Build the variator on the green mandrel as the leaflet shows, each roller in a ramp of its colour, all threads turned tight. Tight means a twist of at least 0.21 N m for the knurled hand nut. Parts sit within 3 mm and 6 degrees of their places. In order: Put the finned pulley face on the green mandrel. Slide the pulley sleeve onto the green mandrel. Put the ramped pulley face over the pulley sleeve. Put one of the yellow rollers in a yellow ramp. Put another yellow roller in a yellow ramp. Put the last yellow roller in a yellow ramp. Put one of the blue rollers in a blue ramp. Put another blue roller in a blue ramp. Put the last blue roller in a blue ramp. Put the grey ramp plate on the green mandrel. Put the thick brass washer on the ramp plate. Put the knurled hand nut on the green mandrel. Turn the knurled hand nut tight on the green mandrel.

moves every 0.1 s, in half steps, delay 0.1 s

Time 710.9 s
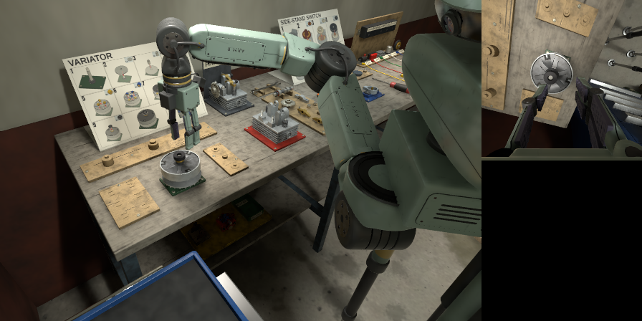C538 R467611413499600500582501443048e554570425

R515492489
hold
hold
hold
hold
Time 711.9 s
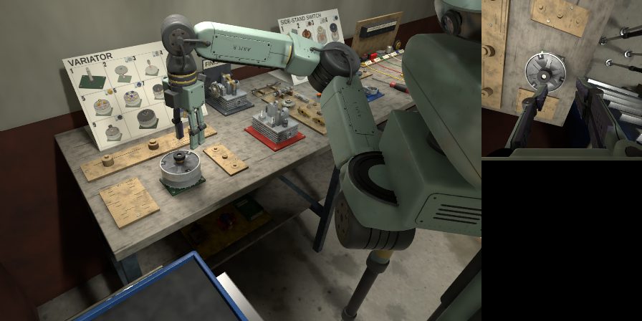C538 R468610411500600500582500443048e555570425

hold
hold
hold
hold
hold
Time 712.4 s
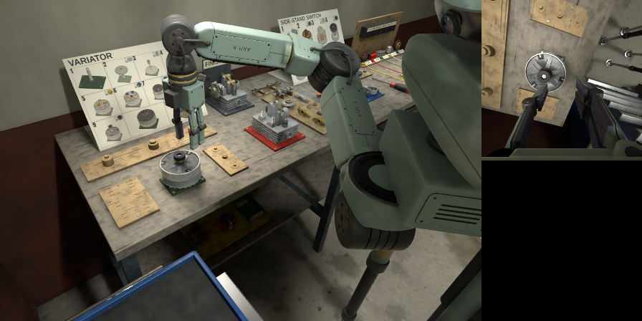C538 R468610411500600500582500443048e555570425

done
